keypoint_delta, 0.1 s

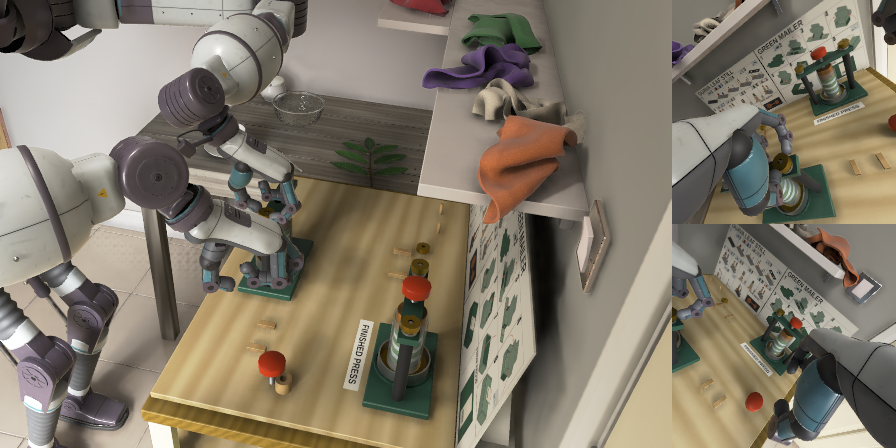R -89 610 672, 2 100 1, 99 -2 13, 29, tips 24 24 134, 25 92 135, 8 54 93. L -92 650 920, 2 100 1, -100 2 -5, 4, tips 9 -40 133, 41 -74 135, 9 -55 87. Base. Camera 841, 3 58 81, 100 -6 0

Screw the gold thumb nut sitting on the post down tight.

R501500500t500500500i500500500m500500500 L501501501494501500505501500t501504500i500496500m500500499 B500500500
